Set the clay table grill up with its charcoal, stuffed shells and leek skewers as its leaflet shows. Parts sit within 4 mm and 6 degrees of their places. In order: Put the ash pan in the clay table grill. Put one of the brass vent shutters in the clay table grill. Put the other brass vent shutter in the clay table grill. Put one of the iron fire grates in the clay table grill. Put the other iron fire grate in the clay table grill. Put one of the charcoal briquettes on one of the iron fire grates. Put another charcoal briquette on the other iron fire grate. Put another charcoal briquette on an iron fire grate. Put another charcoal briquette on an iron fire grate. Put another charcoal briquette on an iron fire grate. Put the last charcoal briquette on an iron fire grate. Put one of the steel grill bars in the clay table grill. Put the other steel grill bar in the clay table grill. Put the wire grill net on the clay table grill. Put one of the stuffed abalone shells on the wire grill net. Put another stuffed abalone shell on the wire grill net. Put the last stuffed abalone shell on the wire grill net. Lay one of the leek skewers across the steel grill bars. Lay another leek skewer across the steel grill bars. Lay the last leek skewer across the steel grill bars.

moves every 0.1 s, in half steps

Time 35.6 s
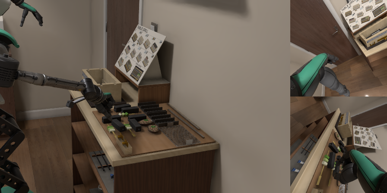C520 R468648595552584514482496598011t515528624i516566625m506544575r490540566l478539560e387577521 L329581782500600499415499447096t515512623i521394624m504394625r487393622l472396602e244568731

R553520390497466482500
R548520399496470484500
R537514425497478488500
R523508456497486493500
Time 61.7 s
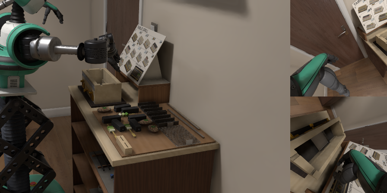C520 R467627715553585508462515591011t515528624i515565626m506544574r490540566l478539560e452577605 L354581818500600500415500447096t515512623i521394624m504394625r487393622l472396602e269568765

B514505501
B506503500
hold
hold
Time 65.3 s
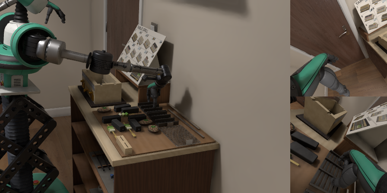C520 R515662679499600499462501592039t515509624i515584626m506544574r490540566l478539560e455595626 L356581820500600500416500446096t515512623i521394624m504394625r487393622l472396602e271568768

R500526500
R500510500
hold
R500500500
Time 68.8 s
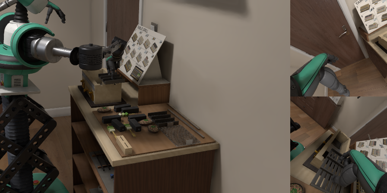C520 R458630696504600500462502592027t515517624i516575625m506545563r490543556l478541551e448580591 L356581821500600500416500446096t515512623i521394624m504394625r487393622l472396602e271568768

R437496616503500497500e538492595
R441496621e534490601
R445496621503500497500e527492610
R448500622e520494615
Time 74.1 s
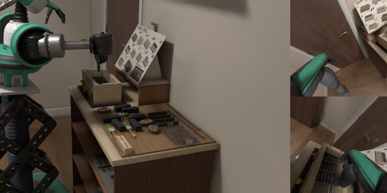C520 R436634742502600499486501599035t515512625i515582626m506544574r490540566l479540559e455574634 L356581821500600500416500446096t515512623i521394624m504394625r487393622l472396602e271567768

R547468414500564500500
R554486409501566502500e496480415
R558494408499564503500e492486421
R560504409498564501500
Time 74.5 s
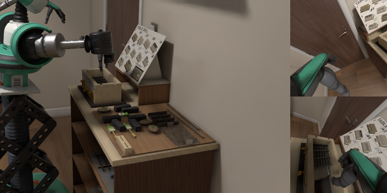C520 R446628725501600500530500595035t515512625i515582626m506544574r490540566l479539560e455570616 L356581820500600500416500446096t515512623i521394624m504394625r487393622l472396602e271567768

R563510410498564501500
R566514411498564501500
R568516412498564501500
R570520416497564499500e487506456
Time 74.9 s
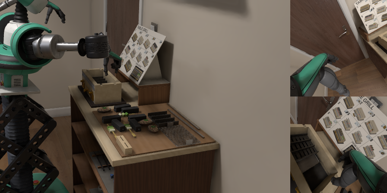C520 R460630705500600500572500570035t515512625i515582626m506544574r490540566l479539560e452572603 L356581820500600500416500446096t515512623i521394624m504394625r487393622l472396602e271568768

R570522418497566499500e488502464
R571524420498566501500
R573526419498564501500
R574528421498564501500
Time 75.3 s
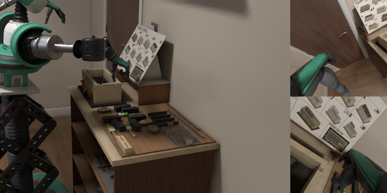C520 R474634689499600500595501532035t515512625i515582626m506544574r490540566l479539560e450574596 L356581821500600500416500446096t515512623i521394624m504394625r487393622l472396602e271567768

R576528422497564499500
R577530424497564499500
R576530426498564501500e502506506
R578530430500564500500e504504511
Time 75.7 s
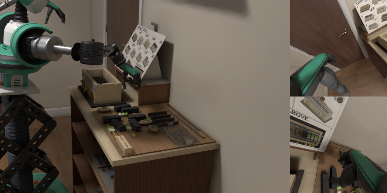C520 R489640674499600500599501488035t515512625i515582626m506544574r490540566l479539560e449576594 L356581820500600500416500446096t515512623i521394624m504394625r487393622l472396602e271567768

R578530432499564498500e508506514
R580532431497564499500e511510522
R581536433498564501500e515516531
R583530439500564500500e513510538
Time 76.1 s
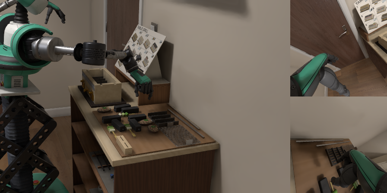C520 R506646661499600500585501447035t515512625i515582626m506544574r490540566l479539560e451578598 L356581821500600500416500446096t515512623i521394624m504394625r487393622l472396602e271568768

R581534438499564498500
R580532442499562498500
R579538445499560498500
R569530457499552498500
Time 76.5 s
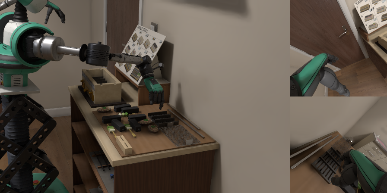C520 R522653649499600500554500416035t515512625i515582626m506544574r490540566l479539560e454582608 L356581820500600500416500446096t515512623i521394624m504394625r487393622l472396602e271567768

R551522471499538498500
R528512484499522498500
R512504493
hold
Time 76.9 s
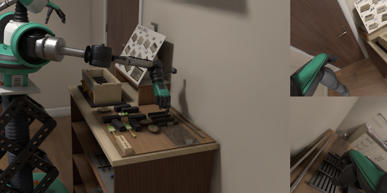C520 R529656645500600500538500407035t515512625i515582626m506544574r490540566l479539560e455585616 L356581821500600500416500446096t515512623i521394624m504394625r487393622l472396602e271567768

hold
hold
R500510500t500497500i500503500
R500522500
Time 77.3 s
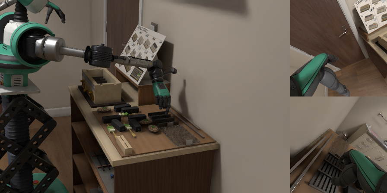C520 R529656645500600499538499407036t515511625i515582626m506544574r490540566l479539560e455585616 L356581821500600500416500446096t515512623i521394624m504394625r487393622l472396602e271567768

R499538498
R499544498
R499538498
R499524503
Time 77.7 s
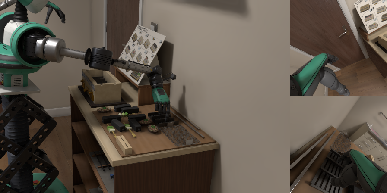C520 R529664645500600499538499407039t515509625i515584626m506544574r490540566l479539560e455589618 L356581820500600500416500446096t515512623i521394624m504394625r487393622l472396602e271567768

R500510500
hold
hold
hold
Rt500505500i500496500
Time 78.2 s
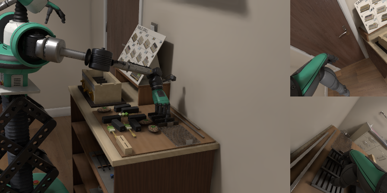C520 R529666645500600499538499407039t515509625i515584626m506544574r490540566l479539560e455590619 L356581820500600500416500446096t515512623i521394624m504394625r487393622l472396602e271567768

hold
Ri500496500
Rt500503500i500495500
Rt500503500i500495500
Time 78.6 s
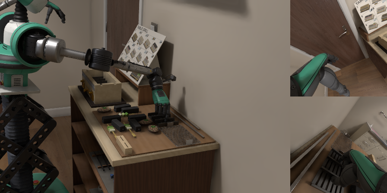C520 R529666645500600499538499407033t515514625i515580626m506544574r490540566l479539560e455590619 L356581820500600500416500446096t515512623i521394624m504394625r487393622l472396602e271567768

Rt500503500i500495500
Rt500499500i500494500
Rt501509499i501491499m500500499r500500499l500500499
Rt501519497i502482496m500500497r500500497l500500497
Rt502528494i503475493m500500497l501500497
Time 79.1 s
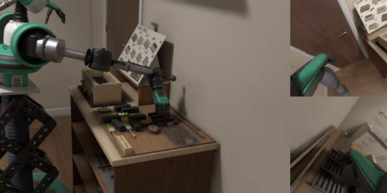C520 R529666645500600499538499407028t515516625i515575626m506544573r490540565l479539559e455590619 L356581820500600500416500446096t515512623i521394624m504394625r487393622l472396602e271567768

R498496501m500500497r500500497
R498488501t502528493i503474492m500500497r500500497l501501497
R496470501500492500500m500500497e503476480
R493446503500482500500m500500497r500500497l500500498
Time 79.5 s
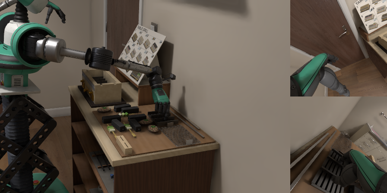C520 R529663645500600499541499409027t515517624i514574625m506544568r490540561l479540555e455588617 L356581820500600500416500446096t515512623i521394624m504394625r487393622l472396602e271567768

R478430509501468502500m500500497r500500497l500500498
R461420516501452502500
R445426524501440502500i505473493m500500497r500501498l500501498
R437436530498436501500
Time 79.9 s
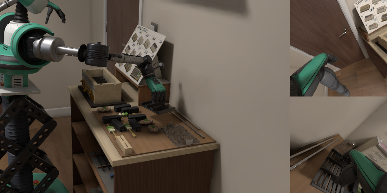C520 R520649648499600499569500428027t515517624i515575626m506544565r490540558l479540552e453580603 L356580820500600500416500446096t515512623i521394624m504394625r487393622l472396602e271568768

R431446536498434501500
R428452540498434501500m500501498r499501499l500501499e470480437
R426454542499434503500e471482445
R425456545499434503500e476486456
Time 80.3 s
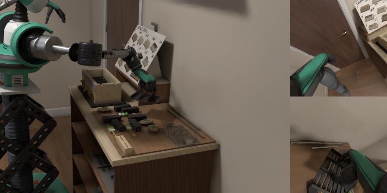C520 R506640656500600497594499465027t515517624i516575626m506545562r490541557l478541551e447577590 L356580821500600500416500446096t515512623i521394624m504394625r487393622l472396602e271567768

R426462547499434503500r500502499e478494461
R428464551499434503500e477498464
R428462552500434500500e480496471
R427466553500432500500e483496479
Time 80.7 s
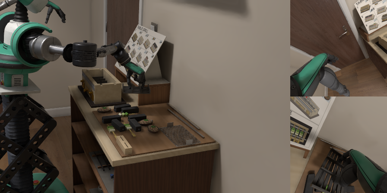C520 R492634666501600496599500511027t515517624i516575626m506545562r490543556l478541551e443575583 L356580821500600500416500446096t515512623i521394624m504394625r487393622l472396602e271567768

R427472553498432501500e489498483
R430466556498434501500e494492490
R431470560498434501500
R432472562500434500500
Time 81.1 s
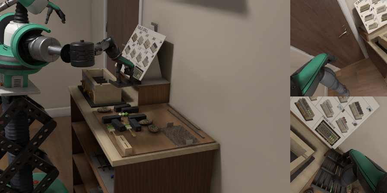C520 R478629677503600495584501554027t515517624i516575626m506545562r490543556l478541551e442575581 L356581821500600500416500446096t515512623i521394624m504394625r487393622l472396602e271568768

R433472564500434500500
R433474564500434500500t504527494l500501500
R434478565500432500500
R439480568500434500500
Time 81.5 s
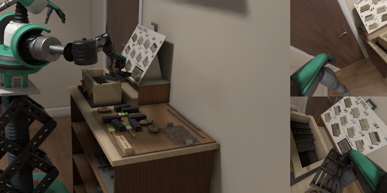C520 R465625690505600496551501586027t516517625i516575626m506545562r490543556l478542551e444573584 L356580820500600500416500446096t515512623i521394624m504394625r487393622l472396602e271568768

R440484571500434500500e525484540
R443486572500434500500e527484552
R445492574502434499500e528490560
R449502577502434499500e530496570
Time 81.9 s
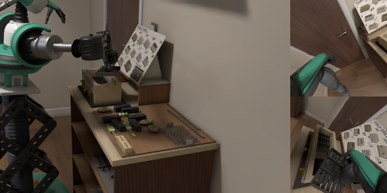C520 R455623702507600498514501599027t516517625i516575626m506545562r490543556l478542551e449571594 L356581821500600500416500446096t515512623i521394624m504394625r487393622l472396602e271567768

R456514574502434499500e529504577
R466528565500438500500e525514574
R477534550502448499500e518520562
R486532529502462499500e511520539
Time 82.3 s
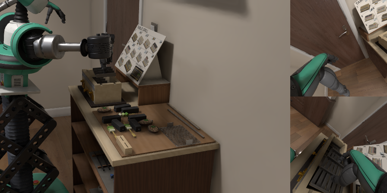C520 R447630716508600501468501595027t517517625i516575626m506545562r490543556l478542551e454573608 L356581821500600500416500446096t515512623i521394624m504394625r487393622l472396602e271568768

R494518513503476501500
R497508503
hold
hold
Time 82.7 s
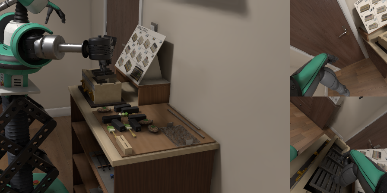C520 R447632717507600503461500592027t517517625i516575626m506545562r490543556l478542551e455575611 L356581820500600500416500446096t515512623i521394624m504394625r487393622l472396602e271568768

hold
R500506500502502495500
R501516497503500490500
R499522498503500492500
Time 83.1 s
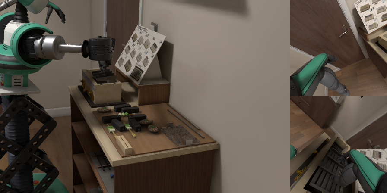C520 R447634717510599504462501592027t517517625i516575626m506545562r490543556l478542551e455576611 L356581821500600500416500446096t515512623i521394624m504394625r487393622l472396602e271568768

R499518498
R497514497500500500500
R494510496499500503500t501527493i502473492
R495508498498500505500
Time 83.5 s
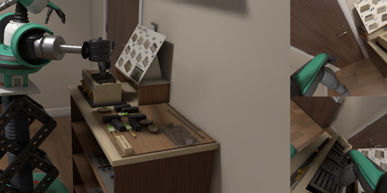C520 R446638717510599504462500592027t517517625i516575626m506545562r490543556l478542551e455577610 L356581821500600500416500446096t515512623i521394624m504394625r487393622l472396602e271568768

R499510498497500508500
R505518496497500508500
R506528493497500508500
R505538491499500507500
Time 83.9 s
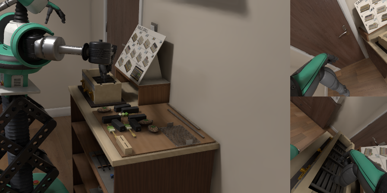C520 R447643716505600502461500592027t516517625i515575626m506545562r490543556l478542551e455580611 L356581821500600500416500446096t515512623i521394624m504394625r487393622l472396602e271568768

R504540494e500514506
R503542497499500503500e500512506
R499538498e501512508
R500532500e500512506
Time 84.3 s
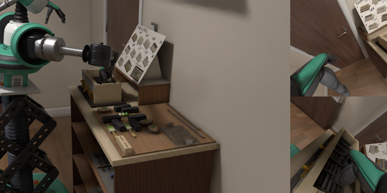C520 R447652715503600501461500592027t516517625i515575626m506545562r490543556l478542551e455583612 L356581821500600500416500446096t515512623i521394624m504394625r487393622l472396602e271567768

R500520500
R500504500
hold
R499498498
hold
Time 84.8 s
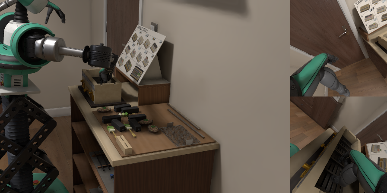C520 R447654715503600501461500592029t515516625i515576626m506545562r490543556l478542551e455584612 L356581821500600500416500446096t515512623i521394624m504394625r487393622l472396602e271567768

hold
R499500498t500514498i501486498
Rt500500501i500499500
Rt500499500i500501500
Rt500499500i500501500
R500502500t500499500i500501500
Rt500498500i500502500
Rt500496499i500505499m500499504r500498503l501498502
